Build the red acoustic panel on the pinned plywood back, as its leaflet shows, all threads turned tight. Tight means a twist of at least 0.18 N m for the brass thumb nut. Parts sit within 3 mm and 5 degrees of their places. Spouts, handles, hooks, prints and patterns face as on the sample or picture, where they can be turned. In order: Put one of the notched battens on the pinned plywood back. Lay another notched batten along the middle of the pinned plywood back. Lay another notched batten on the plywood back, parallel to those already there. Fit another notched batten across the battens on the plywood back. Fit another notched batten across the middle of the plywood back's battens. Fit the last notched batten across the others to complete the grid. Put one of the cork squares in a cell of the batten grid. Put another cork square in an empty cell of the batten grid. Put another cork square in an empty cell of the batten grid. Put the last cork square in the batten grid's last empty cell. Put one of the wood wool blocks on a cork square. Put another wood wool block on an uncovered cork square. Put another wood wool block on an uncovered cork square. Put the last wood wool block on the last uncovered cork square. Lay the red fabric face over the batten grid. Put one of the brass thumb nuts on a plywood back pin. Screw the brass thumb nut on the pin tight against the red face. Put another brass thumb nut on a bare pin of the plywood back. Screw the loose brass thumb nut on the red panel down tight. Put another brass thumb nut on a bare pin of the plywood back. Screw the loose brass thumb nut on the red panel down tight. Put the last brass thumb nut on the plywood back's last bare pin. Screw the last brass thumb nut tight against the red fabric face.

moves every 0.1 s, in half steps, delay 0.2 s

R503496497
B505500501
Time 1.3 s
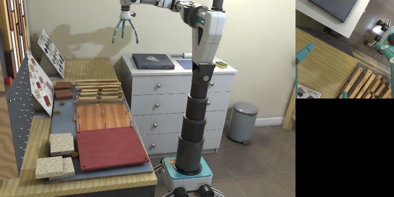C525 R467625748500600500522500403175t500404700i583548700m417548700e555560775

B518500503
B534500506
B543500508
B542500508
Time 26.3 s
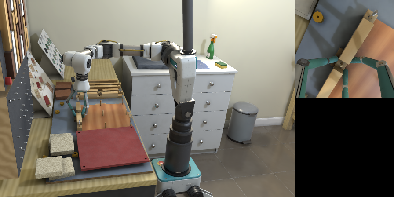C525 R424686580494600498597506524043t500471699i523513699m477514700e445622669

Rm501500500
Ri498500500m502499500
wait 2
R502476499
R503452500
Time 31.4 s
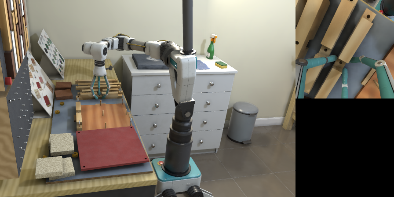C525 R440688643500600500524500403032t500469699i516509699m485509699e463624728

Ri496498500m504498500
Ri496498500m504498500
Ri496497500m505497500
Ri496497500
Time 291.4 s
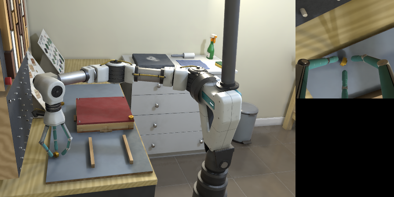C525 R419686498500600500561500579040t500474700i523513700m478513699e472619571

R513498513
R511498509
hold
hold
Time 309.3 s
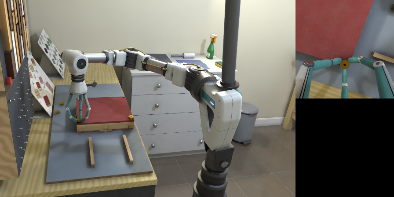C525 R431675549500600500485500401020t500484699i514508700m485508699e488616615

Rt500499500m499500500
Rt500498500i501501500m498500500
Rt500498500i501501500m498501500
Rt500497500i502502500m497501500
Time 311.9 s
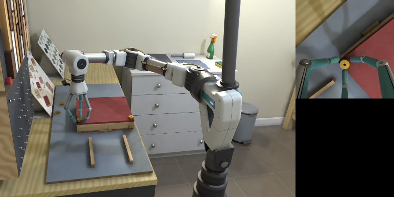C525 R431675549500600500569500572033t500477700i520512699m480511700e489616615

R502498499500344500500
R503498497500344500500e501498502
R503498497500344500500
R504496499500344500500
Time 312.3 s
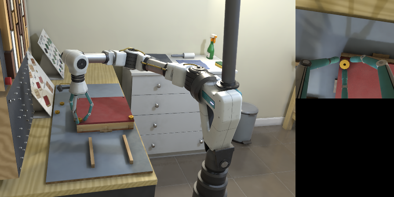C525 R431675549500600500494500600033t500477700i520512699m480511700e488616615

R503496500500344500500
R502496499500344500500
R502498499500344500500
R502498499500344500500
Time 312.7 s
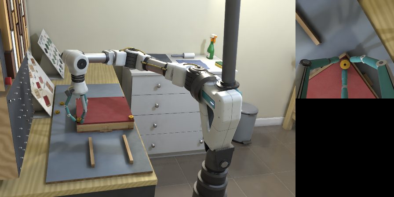C525 R431675549500600500422500563033t500477700i520512699m480511700e489616615

R503498497500344500500
R503498497500352500500e500498500
R503496497500390500500
hold
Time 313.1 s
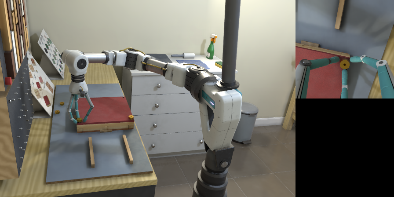C525 R431675549500600500401500486033t500477700i520512699m480511700e489616615

R503496500
R503496500500490500500
hold
hold
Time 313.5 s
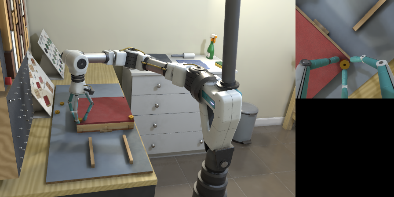C525 R431675549500600500413500451033t500477700i520512699m480511700e489616615

hold
Rt500503500i498499500m503498500
Rt500506500i496498500m505497500
Ri496498500m505497500
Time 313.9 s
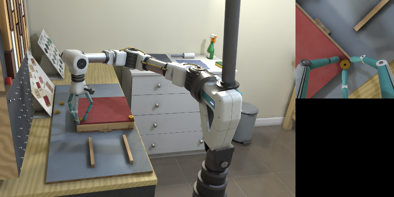C525 R431675549500600500414500450032t500478700i519511699m481511700e489616616

Rt500506500i496498500m505497500
Rt500501500i496498501m505497500
Rt500502499i500499500m502499499
Rt500507497i494496497m508495496
Rt500513496i487492494m514492494
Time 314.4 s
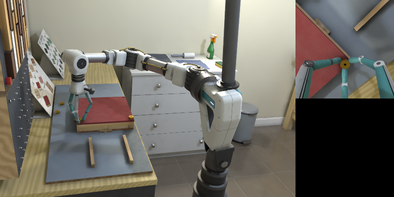C525 R431675549500600500414500450022t500483700i516509700m485508700e489616616

R503498497500508500500t500515495i482490493m519489493
R503498497500546500500
R502498499500590500500
R502498499500626500500t500509497i489495496m513492495
R502498499500644500500i488496496m512491495
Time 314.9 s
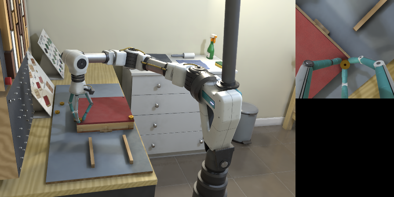C525 R431675549500600500409500459019t500485699i515507699m486509700e489616616

R502498499500652500500
R502498499500654500500t500510497i487497496e498498501
R502498499500656500500
R502498499501656502500
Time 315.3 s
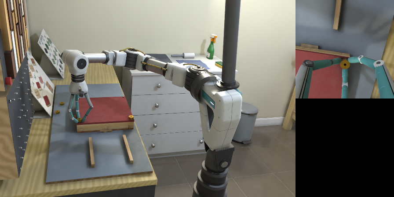C525 R431675549500600499405500532020t500484699i515507699m487508699e489616615

R502496499500656500500i486496496m512490495
R503498500500656500500t500512496i485495495m515489494
R503498500500656500500t500514496i483494494m516488493
R503498500500658500500t500510497i487497496m512491495e501500502
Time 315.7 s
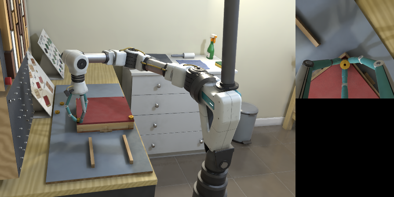C525 R431675549500600500459500591020t500484699i515508699m486508699e488616616

R503498500500658500500i486497496m513491495
R503498500500656500500t500512496i485496495m515490494
R504498499500656500500t500514496i483494494m517488493
R504498499502656499500i482494494
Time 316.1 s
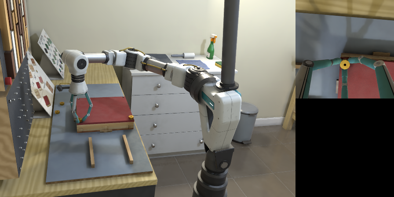C525 R431675549500600499540501592020t500484699i514508699m486508699e489616616

R504498499502656499500
R504498499500656500500e499498498
R504498499500656500500
R504498499500656500500
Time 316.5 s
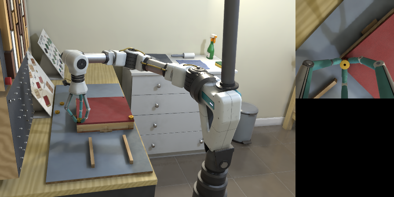C525 R431675549500600500594500533019t500484699i514508699m486507699e488616615

R504498499500656500500
R503498497500656500500
R503498497500656500500
R503498497500656500500e499498498
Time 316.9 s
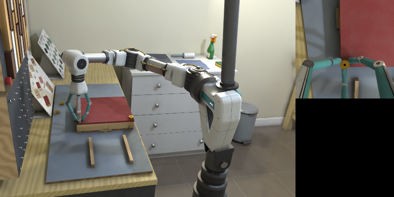C525 R431675549500600500588500453019t500484699i514508699m485507700e489616616

R503498497500656500500
R503498497500656500500
R503498497500656500500t500512496i485496495m515490494
R503498497500650500500t500507498i491498497m510494496
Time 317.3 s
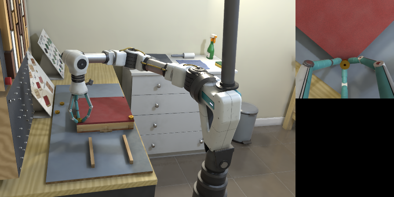C525 R431675549500600500526500403019t500484699i514508699m486507700e489616616

R503498497500610500500t500502499i497499499m503498499
R502498499500566500500t500499500i501500500m499500500
Rt500499500m499500500
Rt500498500i501501500m499500500
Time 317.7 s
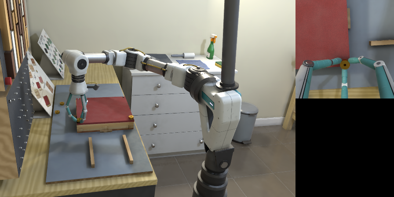C525 R431676549500600500455500410021t500483699i515508699m485508700e488616616

Rt500498500i501502500m498501500
Rt500497500i502502500m498501500
hold
R503496497500492500500t500498500i502501500m498501500
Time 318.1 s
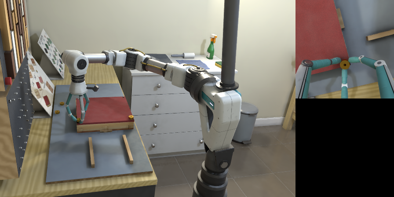C525 R431676549500600500449500414027t500480699i517510699m482510700e488616616

R503496497500454500500t500498500i502501500m498502500
R503496497500410500500t500498500
R502496499500374500500e500496500
R502498499500356500500
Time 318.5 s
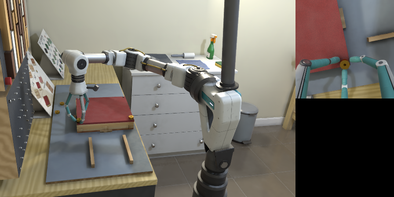C525 R431676549500600500465500406033t500478699i519511699m480511700e488616615

R502496499500348500500
R504498499500346500500
R504498499500344500500
R504498499500344500500
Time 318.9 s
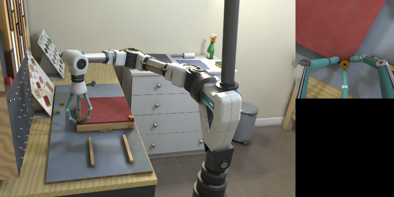C525 R431675549500600500540500408033t500477699i520511699m480512700e488616615

R502498499500344500500
R502496499501344502500e500498500
R502496499501344502500
R503496497500344500500
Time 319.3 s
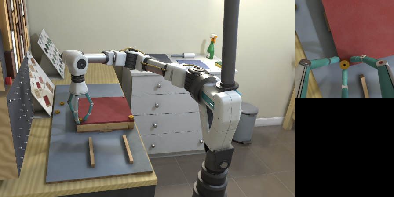C525 R431676549500600500595500468033t500477699i520511699m480512700e488616615

R504498499500344500500
R503498497500344500500
R502498499500344500500e501500502
R502496499500344500500
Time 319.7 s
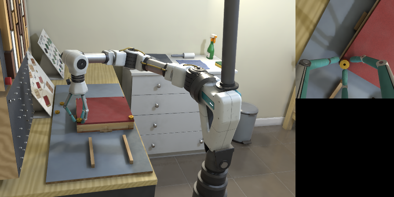C525 R431676549500600500588500548033t500477699i520511699m480512700e488616615

R502496499500344500500
R503498497500344500500
R504498499500344500500
R504498499500344500500
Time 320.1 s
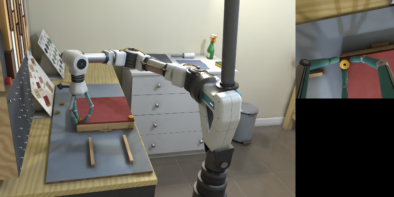C525 R431675549500600500525500597033t500477699i520511699m480512700e488616615

R503496500500344500500e501498502
R502496499500344500500
R502496499500344500500
R503498497500344500500
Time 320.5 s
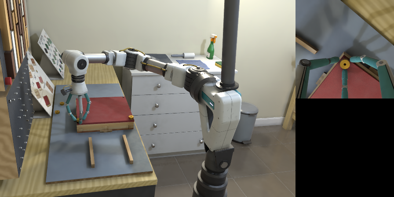C525 R431675549500600500445500584033t500477699i520511699m480512700e489616616

R503498497500344500500
R502498499500344500500
R502496499500344500500
R502496499500352500500e500498500
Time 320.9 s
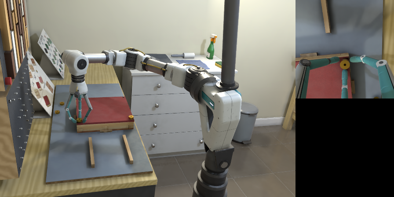C525 R431676549500600500401500517033t500477699i520511699m480512700e489616616

R502496499500390500500
R503496497500434500500
hold
R504498499
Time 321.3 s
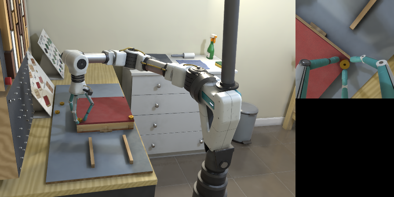C525 R431675549500600500411500454033t500477699i520511699m480512700e489616616

hold
hold
Rt500502500i498499500m503498499
Rt500504500i496498500m505497499
Rt500504500m505497500
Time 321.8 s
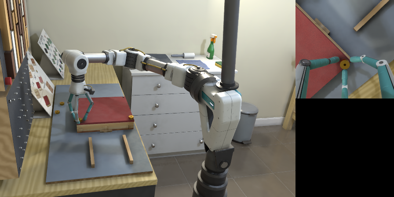C525 R431675549500600500414500450032t500478699i519511699m481511700e489616616

Rt500504500i497498500m504498500
Rt500504500i497498500m499500500
Rt500504500i497498500m499500500
Rt500501499i498499499m503498499
Rt500505498i493496497m509495497
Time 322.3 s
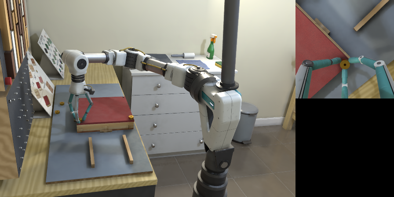C525 R431675549500600500414500450023t500483700i515509699m484509700e489616616

R502498499500508500500t500506498m509495497
R502498499500546500500t500507498i491495497m509495497
R502496499500590500500t500508498i490494497m511494497
R502496499500626500500t500509497i488494496m511493496
R503496497500646500500
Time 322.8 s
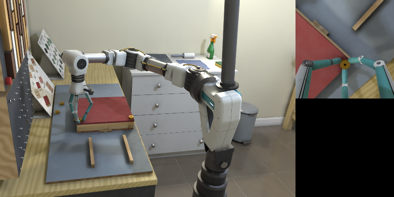C525 R431676549500600500406500466021t500483699i515508699m486508699e489616616

R503498497500652500500i487494496
R503498497500656500500t500509497e500498500
R502498499500656500500
R502496499500656500500
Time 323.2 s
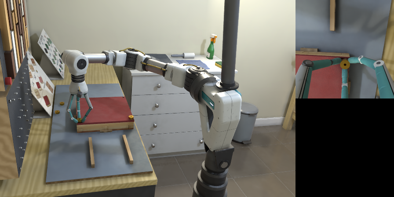C525 R431676549500600499409500542020t500484699i515508699m486508699e489617616

R502496499500656500500
R502498499500656500500
R502498499501656502500
R503498500501656502500e500498500
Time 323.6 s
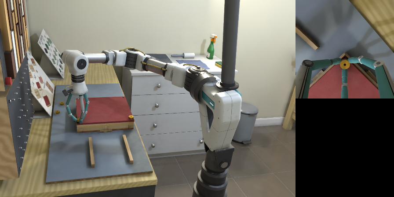C525 R431676549500600499469501595020t500484699i515508699m486508699e489616616

R503498500500656500500
R503496500500656500500
R503498500500656500500
R503498500500656500500
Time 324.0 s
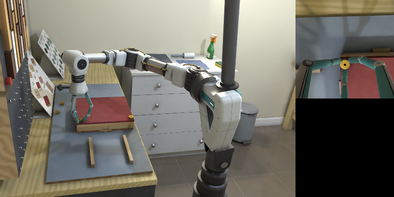C525 R431676549500600500549500587020t500483699i514508699m486508699e489616616

R504498499500656500500t500511497i486492495m513493496
R504498499500656500500t500512496i485492494m514492495e500498500
R503498500500656500500t500513496m515492495
R503496500500656500500i484491494m515491494
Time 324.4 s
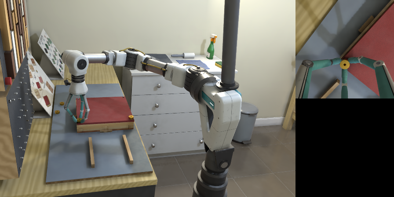C525 R431676549500600500597500523020t500483699i514507699m486507699e489616616

R503498500500656500500
R504498499500656500500
R504498499500656500500m516491494
R503498497500656500500
